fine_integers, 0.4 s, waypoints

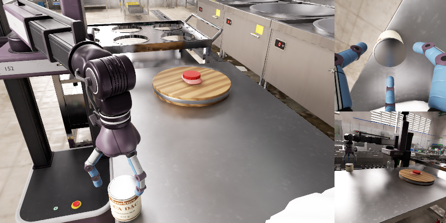R 699 302 111, 0 0 -100, -4 100 0, 93, tips 0 -55 146, 47 27 146, -47 27 146. Camera 1130 309 529, -84 19 -51, 22 98 0
69948,30155,11091,684,-31407,30,9349,0,-5494,14648,4729,2719,14649,-4742,2737,14633

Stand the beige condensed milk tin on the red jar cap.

69941,30165,6258,680,-31412,27,9387,0,-5475,14649,4816,2730,14647,-4779,2748,14633
